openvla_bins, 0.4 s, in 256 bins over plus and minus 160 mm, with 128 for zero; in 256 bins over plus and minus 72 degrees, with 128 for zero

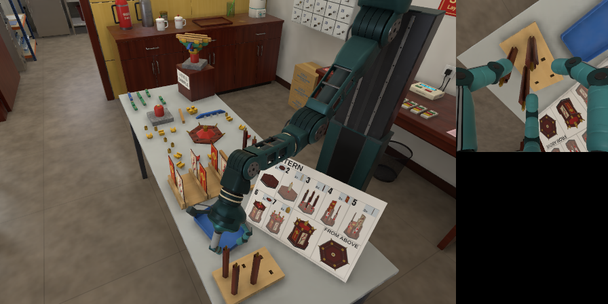R -5 248 772, -2 78 63, 53 -52 67, 56, tips 0 -36 152, 31 18 152, -31 18 153. Base. Camera 896, 2 -78 -62

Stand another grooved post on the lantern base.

128 132 131 128 128 128 83 128 132 128 124 126 128 132 126 128 128 128 128
